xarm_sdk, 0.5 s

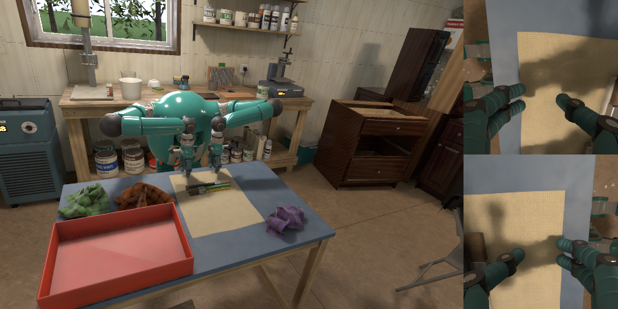R 384 -77 33, 0 -1 -100, -100 0 0, 38, tips 0 -29 146, 12 27 147, -12 27 147. L 384 69 34, 0 0 -100, 100 -1 0, 37, tips 0 28 145, 12 -27 147, -12 -27 146. Base. Camera 1400 -364 689, -79 40 -46, 40 91 11
right.set_servo_cartesian([384.3, -76.8, 33.5, -179.9, -0.5, -90.1])
right.set_gripper_position(258)
right.move_thumb(0.0, -28.5, 145.8)
right.move_index(11.5, 26.9, 146.5)
right.move_middle(-11.5, 26.9, 146.7)
left.set_servo_cartesian([384.3, 68.7, 34.4, -179.8, 0.1, 89.7])
left.set_gripper_position(251)
left.move_thumb(0.0, 27.7, 145.3)
left.move_index(11.5, -26.6, 146.6)
left.move_middle(-11.5, -26.7, 146.5)
base.move(0.0, 0.0, 0.0)

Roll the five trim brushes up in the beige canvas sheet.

right.set_servo_cartesian([385.8, -77.3, 18.7, -179.9, -0.5, -90.1])
right.move_thumb(0.0, -27.8, 145.7)
right.move_index(11.5, 27.5, 146.5)
right.move_middle(-11.5, 26.7, 146.7)
left.set_servo_cartesian([385.6, 69.0, 19.5, -179.8, 0.1, 89.7])
left.set_gripper_position(250)
left.move_thumb(0.0, 28.3, 145.3)
left.move_index(11.5, -26.4, 146.7)
left.move_middle(-11.5, -26.5, 146.5)
base.move(0.0, 0.1, 0.0)
